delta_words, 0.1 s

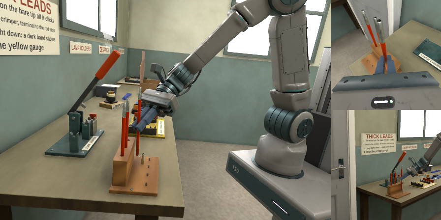R -55 192 529, -50 58 -64, -78 2 63, 7. Base. Camera 312, 2 26 97, 100 -10 0

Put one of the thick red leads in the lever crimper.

R left 6 up 33 away 16 tipnear 10 cw 6 tipright 11 close 7 B500500500
